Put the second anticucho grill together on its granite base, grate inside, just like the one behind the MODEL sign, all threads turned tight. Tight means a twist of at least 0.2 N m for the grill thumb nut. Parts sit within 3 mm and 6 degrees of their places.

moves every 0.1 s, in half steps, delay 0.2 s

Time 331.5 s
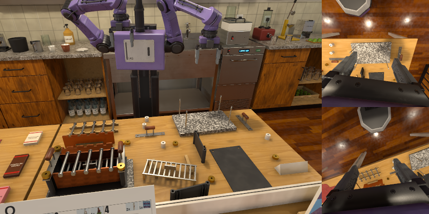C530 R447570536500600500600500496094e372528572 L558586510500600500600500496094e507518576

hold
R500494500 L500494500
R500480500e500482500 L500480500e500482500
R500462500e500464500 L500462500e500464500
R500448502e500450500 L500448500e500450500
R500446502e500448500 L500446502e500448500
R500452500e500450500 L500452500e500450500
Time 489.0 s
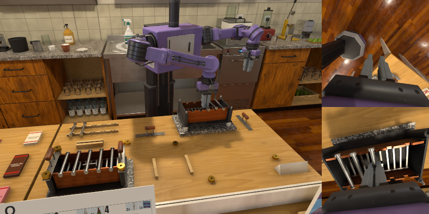C530 R556634481500600500402500483009e475559467 L631611553500600500559500419018e639568635

hold
R500500500498500499510
hold
hold
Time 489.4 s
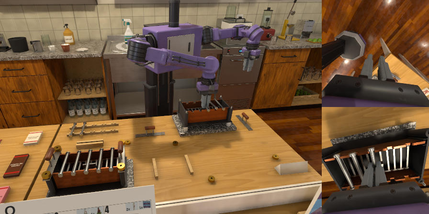C530 R556635481500600500402500483017e476559467 L631611553500600500559500419018e639568635

hold
R498492499
R496480499
R482466499500500500511
R459456497
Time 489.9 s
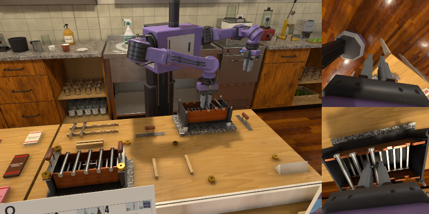C530 R555634481500600499402500483019e475558467 L631611553500600500559500419018e639568635

R426458491
R391470488
R367486485
R355494484
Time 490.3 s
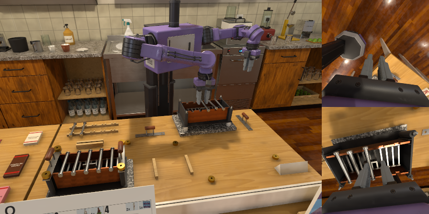C530 R549628480500600499402500482030e468555467 L631611553500600500559500419018e639568635

R353500483
R352500485501502502500
R352500485
R351500484
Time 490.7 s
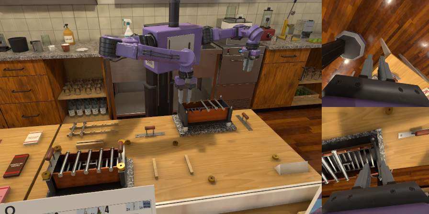C530 R522626477501600499402501483030e435557475 L631611552500600500559500419018e639568635

R351502484
R352504485
R352506485e408594640
R352508485e430576644
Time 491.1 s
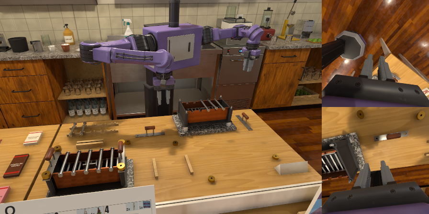C530 R499625474501600499401501483030e416567489 L631611553500600500559500419018e639568635

R351512484e446552645
R349514484501502504500
R349516482
R349518484
